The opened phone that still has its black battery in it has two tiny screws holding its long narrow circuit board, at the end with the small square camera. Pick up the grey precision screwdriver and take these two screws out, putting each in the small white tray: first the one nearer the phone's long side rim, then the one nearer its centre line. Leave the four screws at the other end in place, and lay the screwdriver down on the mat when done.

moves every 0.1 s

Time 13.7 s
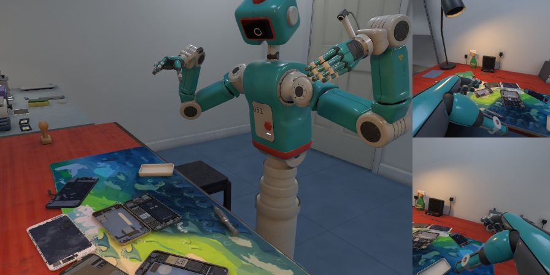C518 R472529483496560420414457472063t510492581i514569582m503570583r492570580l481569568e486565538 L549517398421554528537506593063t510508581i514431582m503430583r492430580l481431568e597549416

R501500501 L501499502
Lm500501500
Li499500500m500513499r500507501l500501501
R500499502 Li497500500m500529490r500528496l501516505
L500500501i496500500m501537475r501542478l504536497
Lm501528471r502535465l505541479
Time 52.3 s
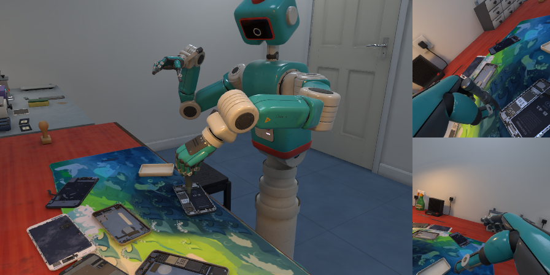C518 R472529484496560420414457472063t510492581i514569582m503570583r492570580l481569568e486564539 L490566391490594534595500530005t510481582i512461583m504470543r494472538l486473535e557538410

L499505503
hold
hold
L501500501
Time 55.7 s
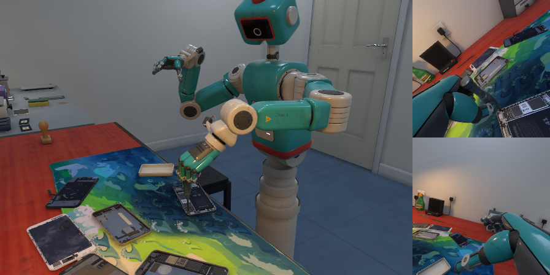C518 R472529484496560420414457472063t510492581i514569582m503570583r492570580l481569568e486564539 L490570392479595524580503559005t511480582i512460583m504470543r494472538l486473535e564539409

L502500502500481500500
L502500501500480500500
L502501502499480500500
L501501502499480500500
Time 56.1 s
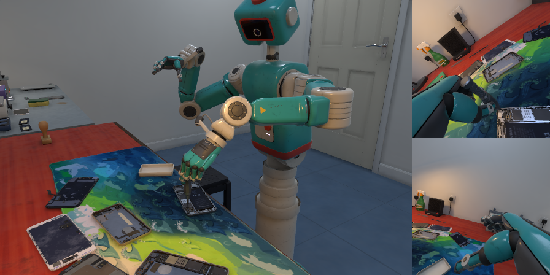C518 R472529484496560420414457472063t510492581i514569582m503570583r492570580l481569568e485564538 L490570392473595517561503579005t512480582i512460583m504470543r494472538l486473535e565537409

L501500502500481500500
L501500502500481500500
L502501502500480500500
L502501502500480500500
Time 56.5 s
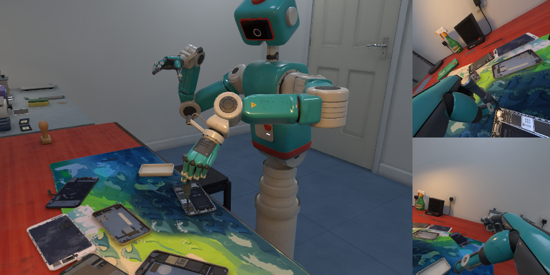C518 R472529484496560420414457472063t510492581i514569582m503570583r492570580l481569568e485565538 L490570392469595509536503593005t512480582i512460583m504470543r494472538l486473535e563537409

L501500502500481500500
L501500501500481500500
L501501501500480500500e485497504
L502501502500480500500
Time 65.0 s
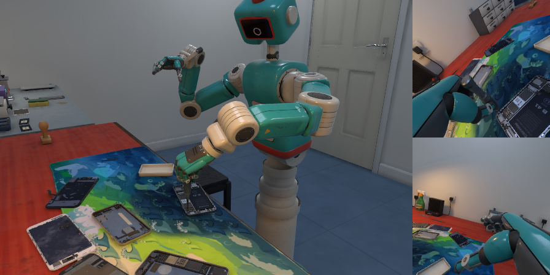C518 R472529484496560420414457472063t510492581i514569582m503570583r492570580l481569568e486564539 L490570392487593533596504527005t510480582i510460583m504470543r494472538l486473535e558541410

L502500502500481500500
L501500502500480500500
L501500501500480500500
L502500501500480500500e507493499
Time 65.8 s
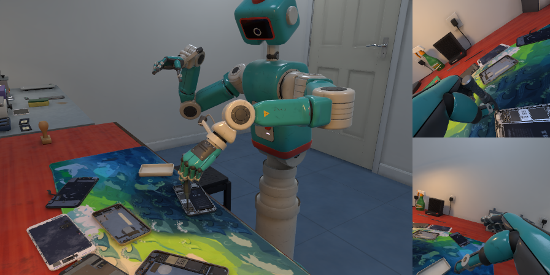C518 R472529484496560420414457472063t510492581i514569582m503570583r492570580l481569568e486564539 L490570393471593521567504574005t510480582i510460583m504470543r494472537l486473535e566537409

L501500501500480500500
L501500502500481500500
L501500502500481500500
L501500502500480500500
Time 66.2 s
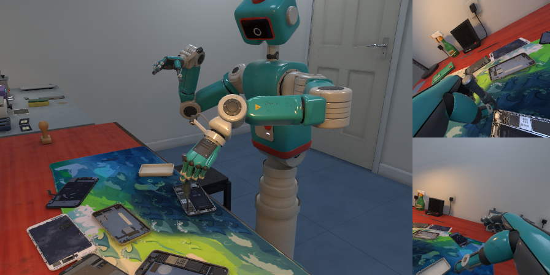C518 R472529484496560420414457472063t510492581i514569582m503570583r492570580l481569568e486564539 L490570393466593512543504590005t510480582i511460583m504470543r494472537l486473535e564537409

L501500502500480500500
L501500502500481500500
L501500501500481500500e486496503
L501500501500481500500
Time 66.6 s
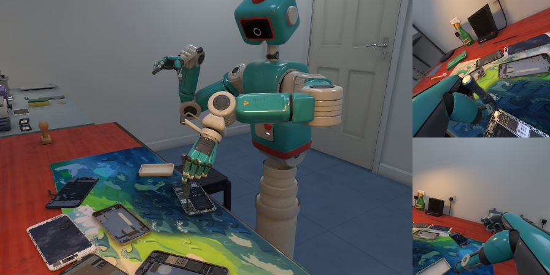C518 R472529484496560420414457472063t510492581i514569582m503570583r492570580l481569568e486564539 L490570392464593502516504599005t509480582i511460583m504470543r494472537l486473535e560536409

L501500501500481500500
L501500502500481500500
L501500502500480500500
L501500502500480500500
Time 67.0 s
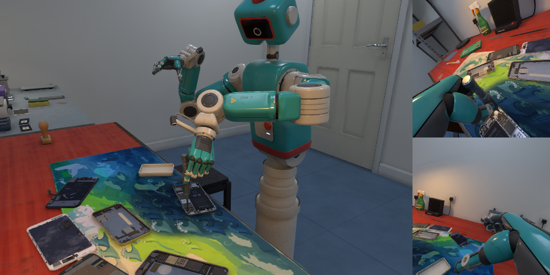C518 R472529484496560420414457472063t510492581i514569582m503570583r492570580l481569568e486564539 L490570393465593492487503599005t509480582i511460583m504470543r494472537l486473535e554536411

L501500501500481500500
L501500501500481500500
L501500502500481500500t502491498
L501500502500481500500
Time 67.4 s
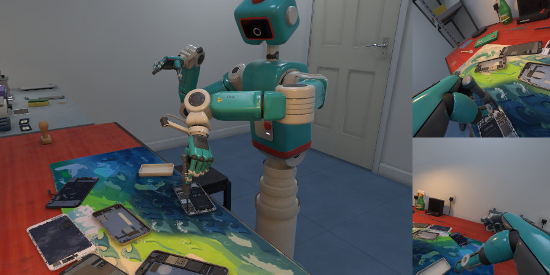C518 R472529484496560420414457472063t510492581i514569582m503570583r492570580l481569568e486564539 L490570393468593483460503592005t510480582i511460583m504470543r494472537l486473535e548536414

L501500501500481500500
L501500501500481500500
L501500501500481500500
L501500501500481500500
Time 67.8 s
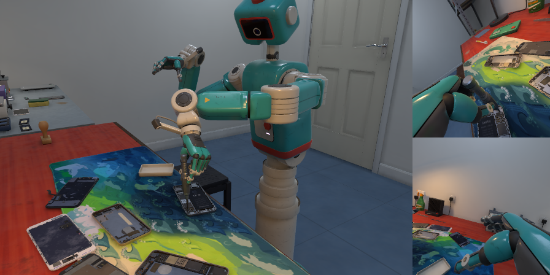C518 R472529484496560420414457472063t510492581i514569582m503570583r492570580l481569568e486564539 L490570393475593475437503577005t510480582i511460583m504470543r494472538l486473535e541537418

L501500501500481500500
L501500501500481500500
L501500501500481500500
L501500501500482500500
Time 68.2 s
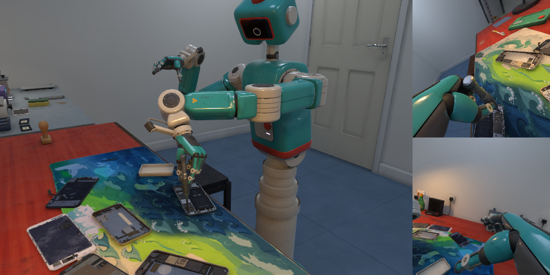C518 R472529484496560420414457472063t510492581i514569582m503570583r492570580l481569568e486564539 L489570392483594469418503557005t510480582i511460583m504470543r494472537l486473535e533538425

L502500501500488500500
Lt502491497
hold
hold
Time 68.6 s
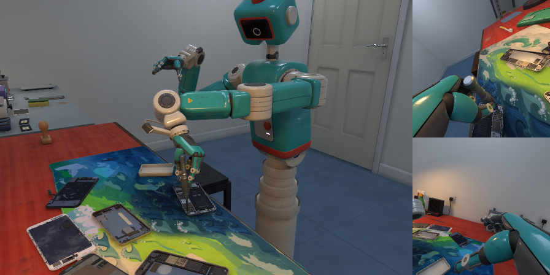C518 R472529484496560420414457472063t510492581i514569582m503570583r492570580l481569568e486564539 L489570392485594468414504550005t511480582i511460583m504470543r494472537l486473535e529538429

hold
L503497501
L503496501500502500500
L504496501500513501500e514496483
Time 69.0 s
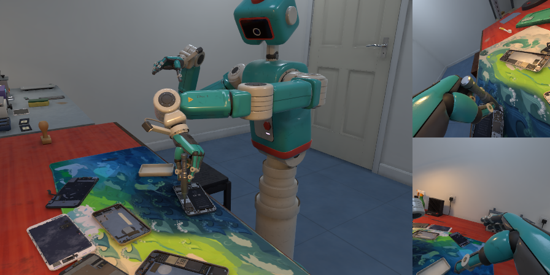C518 R472529484496560420414457472063t510492581i514569582m503570583r492570580l481569568e486564539 L489569392484594468415504553005t511480582i511460583m504470543r494472538l486473535e529538429

L505497501500524501500e525494473
L506499501500531501500
L505499501501534501500
L504499500501536501500
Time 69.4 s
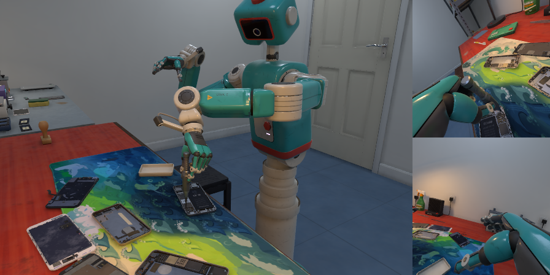C518 R472529484496560420414457472063t510492581i514569582m503570583r492570580l481569568e485564539 L490569393471593479448502585005t511480582i511460583m504470543r494472537l486473535e542535417

L503499500501537502500
L503499499500537502500
L503499499501537501500e530500489
L503499498501536501500
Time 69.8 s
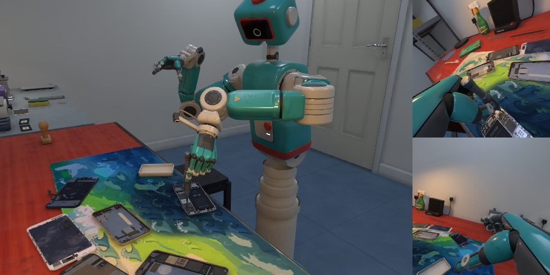C518 R472529484496560420414457472063t510492581i514569582m503570583r492570580l481569568e485564539 L491569393463593499499501600005t511480582i511460583m504470543r494472537l486473535e556536411

L502499498501536501500
L501500498501537500500
L501500499501537500500
L501500498501537500500
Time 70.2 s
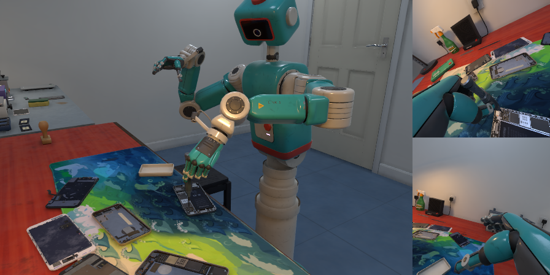C518 R472529484496560420414457472063t510492581i514569582m503570583r492570580l481569568e485564539 L491569392467592520550499587005t511480582i511460583m504470543r494472537l486473535e565537409

L500499498501537500500
L499499498501537500500
L498500499501537500500
L498500500501536500500
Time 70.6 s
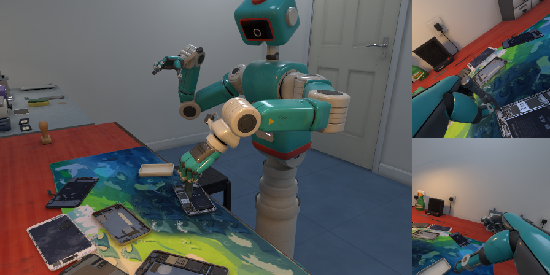C518 R472529484496560420414457472063t510492581i514569582m503570583r492570580l481569568e485564539 L490569391482592535587498550005t511480582i511460583m504470543r494472537l486473535e563539409

L498500501501535500500
L499500502500528500500
L501500503500515500500
L502499503500505500500
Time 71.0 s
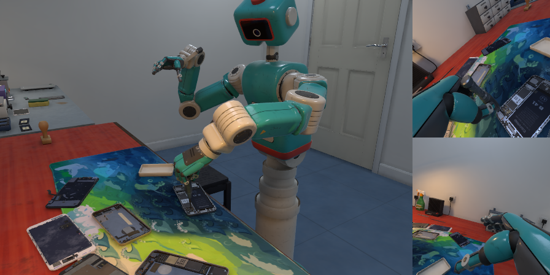C518 R472529484496560420414457472063t510492581i514569582m503570583r492570580l481569568e485564539 L490569391494591540598497520005t511480582i511460583m504470543r494472537l486473535e552540412

hold
hold
hold
L501500504494499503500
L500500506490499506500
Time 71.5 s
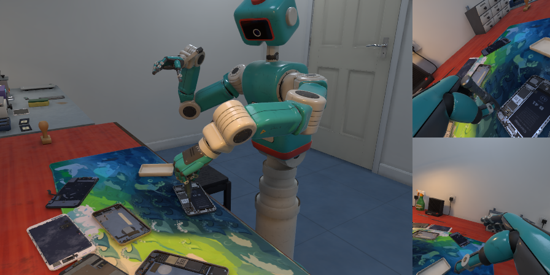C518 R472529484496560420414457472063t510492581i514569582m503570583r492570580l481569568e485564539 L490569391493592538598499520005t511480582i511460583m504470543r494472537l486473535e553540411

Le511499497
L501499503498500502500
hold
hold
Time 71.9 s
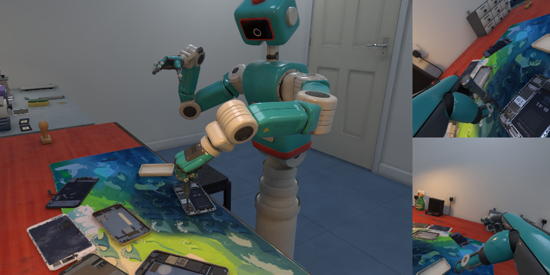C518 R472529484496560420414457472063t510492581i514569582m503570583r492570580l481569568e485564539 L489570392489594532598505520005t511480582i511460583m504470543r494472537l486473535e557540410

hold
L502499501
L502500501
L501501501
L501502502
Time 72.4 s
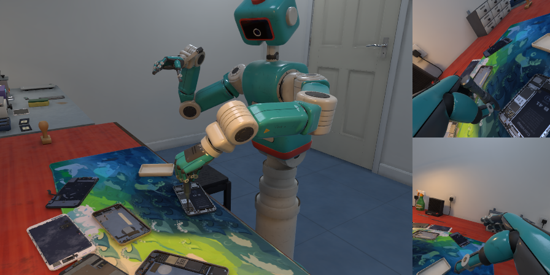C518 R472529484496560420414457472063t510492581i514569582m503570583r492570580l481569568e485564539 L489570392489594532598505520005t511480582i511460583m504470543r494472537l486473535e557540410

hold
hold
hold
hold
hold
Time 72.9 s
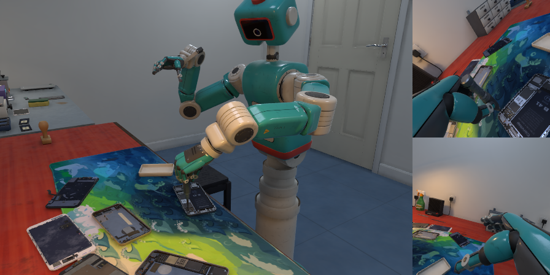C518 R472529484496560420414457472063t510492581i514569582m503570583r492570580l481569568e485564539 L489570392489594532598505520005t511480582i511460583m504470543r494472537l486473535e557540410

L502500501499492500500
L502500501499484500500
L502500502500481500500
L502500502500481500500t499492497
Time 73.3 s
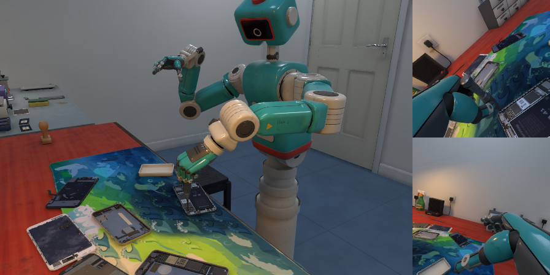C518 R472529484496560420414457472063t510492581i514569582m503570583r492570580l481569568e485564539 L490570392483594529591504540005t512480582i511460583m504470543r494472537l486473535e561540409

L502500502500481500500
L502500502500480501500
L502500502500480501500
L501500501500480500500
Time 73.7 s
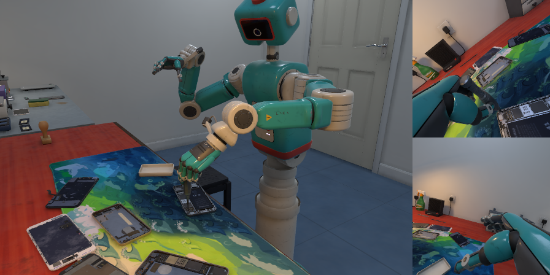C518 R472529484496560420414457472063t510492581i514569582m503570583r492570580l481569568e485564539 L490570392475594523577505564005t510480581i511460583m504470543r494472537l486473535e565538409

L501500501500481500500
L501500502500481500500
L502500502500480500500
L502500502500480500500
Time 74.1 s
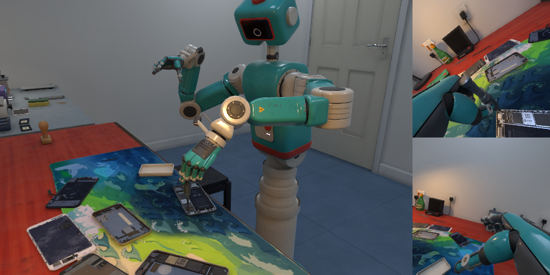C518 R472529484496560420414457472063t510492581i514569582m503570583r492570580l481569568e485564539 L490570392470594515555505583005t510480581i511460583m504470543r494472537l486473535e565537409

L501500502499481500500e491496501
L501500502499481500500
L502499501500480500500t502492498
L502500502500480500500
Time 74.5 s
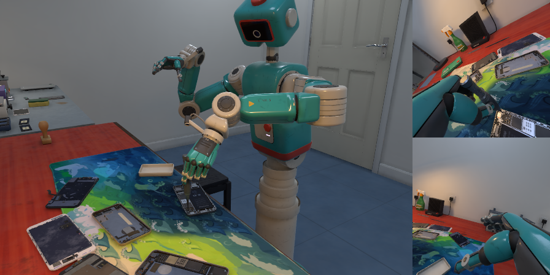C518 R472529484496560420414457472063t510492581i514569582m503570583r492570580l481569568e485564538 L490570392467594506530505595005t510480581i511460583m504470543r494472537l486473535e562536409

L501500502500481500500
L501500502500481500500
L501500502500481500500
L501500502499480500500
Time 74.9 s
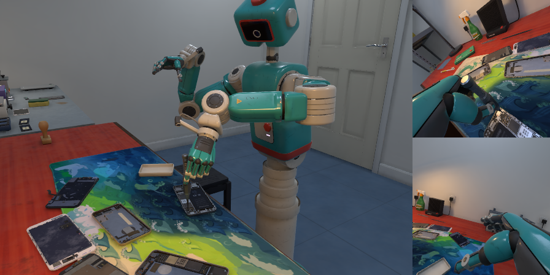C518 R472529484496560420414457472063t510492581i514569582m503570583r492570580l481569568e485564538 L490570392467594496502505600005t511481581i511460583m504470543r494472537l486473535e557536410

L501500502500480500500
L501500501500481500500
L501500501500481500500
L501500502500481500500
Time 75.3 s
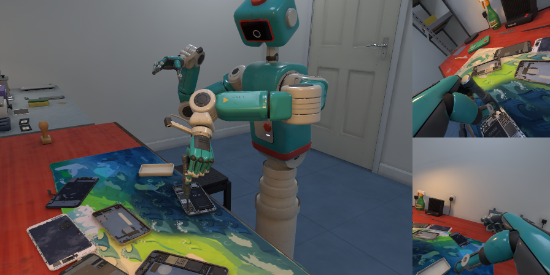C518 R472529484496560420414457472063t510492581i514569582m503570583r492570580l481569568e485564538 L490570392469594488478505597005t511481581i511461583m504470543r494472537l486473535e551536412

L501500502500481500500
L501500502500481500500e482500510
L502500501499481500500
L502499501499481500500
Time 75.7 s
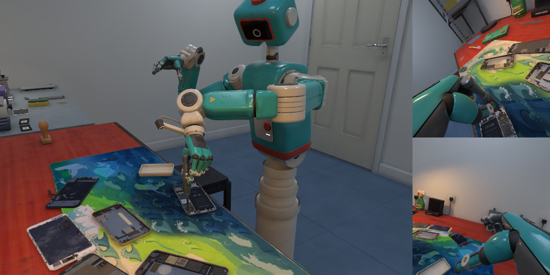C518 R472529484496560420414457472063t510492581i514569582m503570583r492570580l481569568e485564538 L490570392475594478449506586005t511481581i511461583m504470543r494472537l486473535e544536416

L501500501500480501500
L500500502500480501500
L501500502500481500500
L502500502500481500500
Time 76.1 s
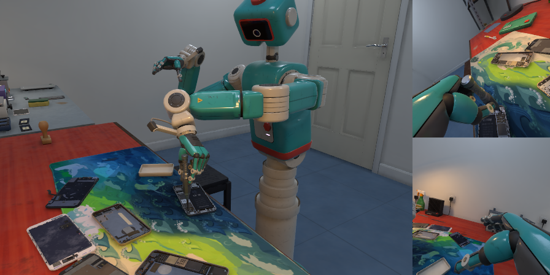C518 R472529484496560420414457472063t510492581i514569582m503570583r492570580l481569568e485564538 L490570393481594472426505567005t511481581i511461583m504470543r494472537l486473535e536537421

L502499501500481500500
L501499501500482500500
L502500501500489500500
hold
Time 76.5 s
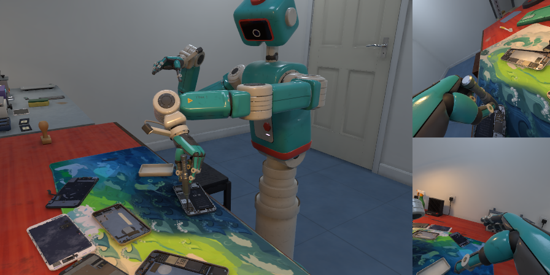C518 R472529484496560420414457472063t510492581i514569582m503570583r492570580l481569568e485564538 L490570393488594469414505551006t511481582i511461583m504470543r494472537l486473535e529538429

hold
L503497501
L503496501499502500500
L503496501499512500500
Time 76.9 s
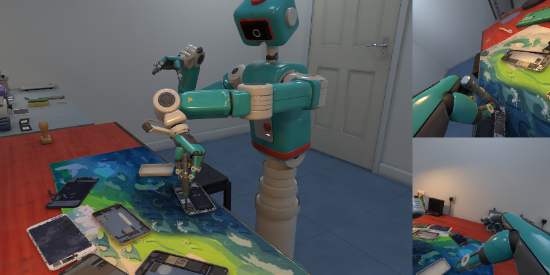C518 R472529484496560420414457472063t510492581i514569582m503570583r492570580l481569568e485564538 L490569392487594469416506554006t511481582i511461583m504470543r494472537l486473535e529537429

L504497500500523500500e524495476
L505498500501531501500e530494473
L505499500500535500500e531495476
L503499501500536500500t500491498
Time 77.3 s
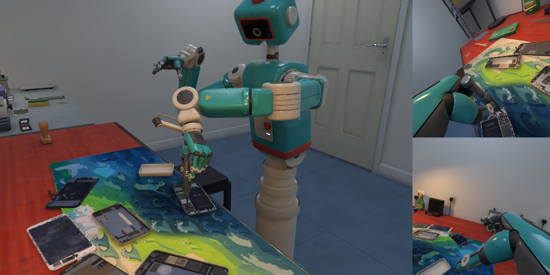C518 R472529484496560420414457472063t510492581i514569582m503570583r492570580l481569568e486564539 L490569392474594478448506585006t511481582i511461583m504470543r494472537l486473535e541535417

L502499500500536500500
L502499500500537500500
L502499500500537500500
L502499499500536500500
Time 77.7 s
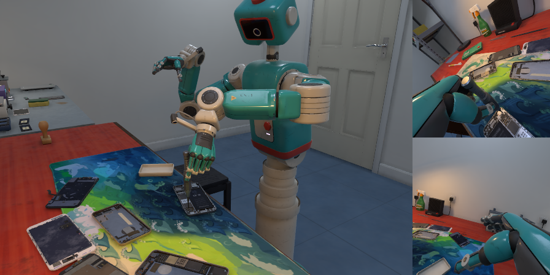C518 R472529484496560420414457472063t510492581i514569582m503570583r492570580l481569568e485564539 L490569393467594494499506600005t510481582i511461583m504470543r494472537l486473535e555535411

L502500499500536500500
L501500499500536500500e520500495
L500499499501537499500
L500499499501537499500
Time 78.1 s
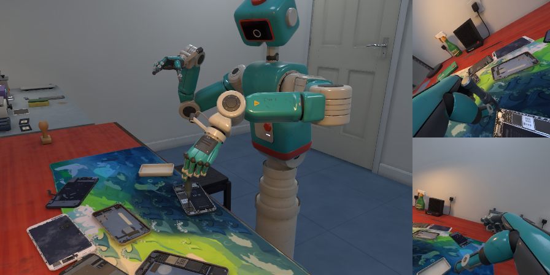C518 R472529484496560420414457472063t510492581i514569582m503570583r492570580l481569568e485565538 L490569392469594513550505587005t510481582i511461583m504470543r494472537l486473535e564536409

L501499500500537500500
L501499500500536500500
L500499500499536500500
L499500500499537500500
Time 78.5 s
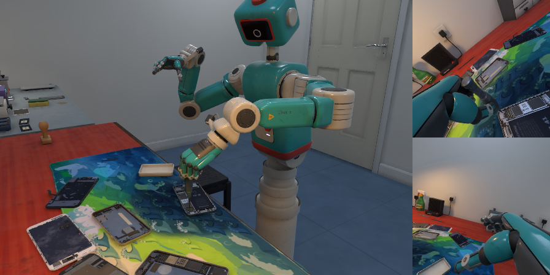C518 R472529484496560420414457472063t510492581i514569582m503570583r492570580l481569568e485564538 L491569392480594526586505550005t510481582i511461583m504470543r494472537l486473535e565538409

L499501500500537500500
L499500502500528500500
L500499503500514501500
hold
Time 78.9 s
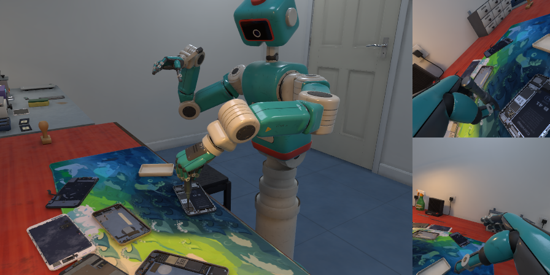C518 R472529484496560420414457472063t510492581i514569582m503570583r492570580l481569568e485564538 L490569392488594532598505520005t510481582i511461583m504470543r494472537l486473535e558540410

hold
hold
hold
L501499503t502491497i501510496
hold
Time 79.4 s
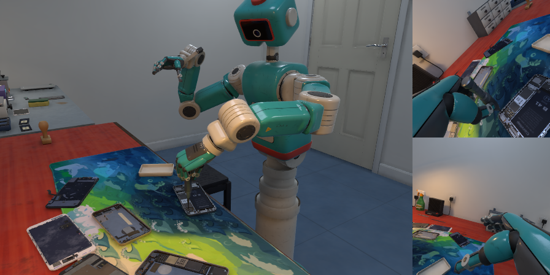C518 R472529484496560420414457472063t510492581i514569582m503570583r492570580l481569568e485564538 L490569392488594532598505520005t510481582i511461583m504470543r494472537l486473535e558540410

L501500503
L501502502
L501503502
L501504502
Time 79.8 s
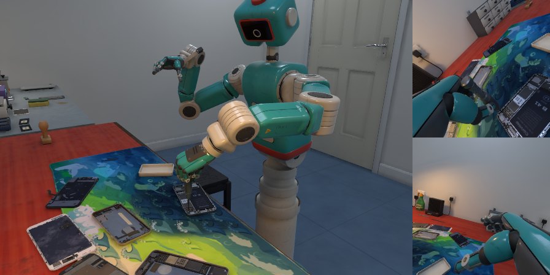C518 R472529484496560420414457472063t510492581i514569582m503570583r492570580l481569568e485564538 L490570392488594532598505520006t511481582i511461583m504470543r494472537l486473535e558540410

hold
hold
hold
hold
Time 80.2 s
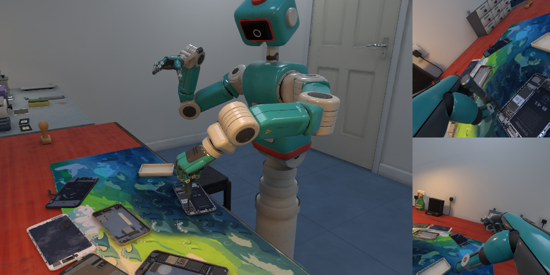C518 R472529484496560420414457472063t510492581i514569582m503570583r492570580l481569568e485565538 L490570393488594532598505520005t512481582i511461583m504470543r494472537l486473535e558541410

hold
L501498501
L501496501
Lt499491498i501509497
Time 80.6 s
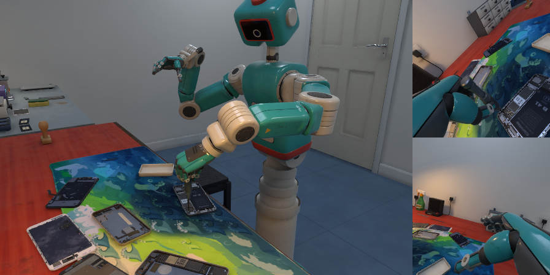C518 R472529484496560420414457472063t510492581i514569582m503570583r492570580l481569568e485565538 L490570392488594532598505520006t512481582i511461583m504470543r494472537l486473535e558540410

L500497501
hold
L501499502
hold
hold
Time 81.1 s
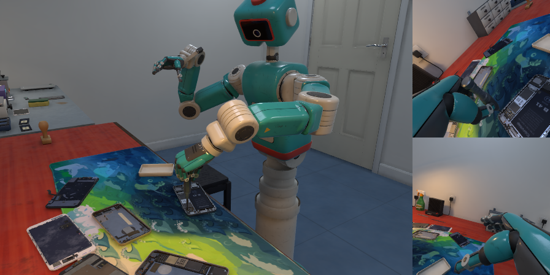C518 R472529484496560420414457472063t510492581i514569582m503570583r492570580l481569568e485564538 L490569392488594532598505520006t510481582i511461583m504470543r494472537l486473535e558540410

hold
L502499502
L503499503
hold
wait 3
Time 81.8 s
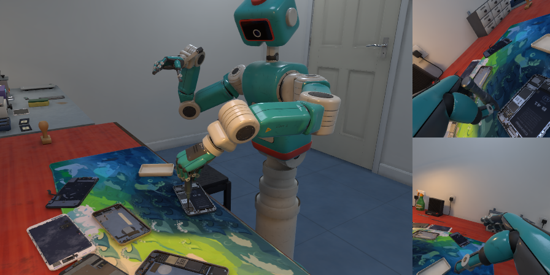C518 R472529484496560420414457472063t510492581i514569582m503570583r492570580l481569568e485564538 L490569393488594532598505520006t510481582i511461583m504470543r494472537l486473535e559540410

hold
L501500501
L501501501
L501502502t501490497
L501502502
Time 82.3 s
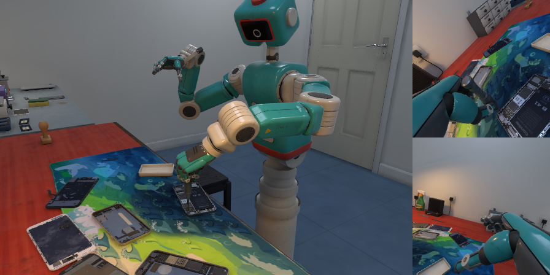C518 R472529484496560420414457472063t510492581i514569582m503570583r492570580l481569568e485564538 L490570393488594532598505520005t510481582i511461583m504470543r494472537l486473535e558541410

hold
hold
hold
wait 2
L501501502500493500500
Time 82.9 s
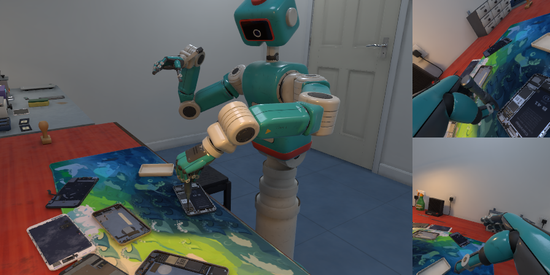C518 R472529484496560420414457472063t510492581i514569582m503570583r492570580l481569568e485565538 L490570392488594532598505520005t511481582i511461583m504470543r494472537l486473535e558541410

L501501502500485500500e509495498
L502501502500481500500
L502501502500480500500
L502501502500480500500
